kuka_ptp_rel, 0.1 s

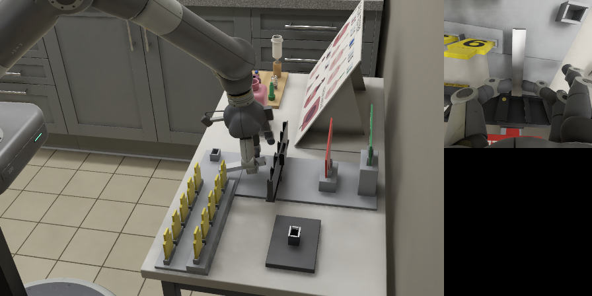R joints 0 46 30 95 -49 47 -57, 648 216 52, 15 1 -99, -4 100 1, 15, tips 0 -22 157, 30 95 176, 0 16 159, -30 100 175. Torso joints 737. Base. Camera 814 -834 835, -19 80 -57, 98 19 -6

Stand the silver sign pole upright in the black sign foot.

PTP_REL {A1 0.14, A2 -0.43, A3 0.16, A4 0.29, A5 0.13, A6 0.14, A7 -0.10}
GRIP(0.0)
SET_middle({middle_x 0.0, middle_y 1.0, middle_z 0.4})
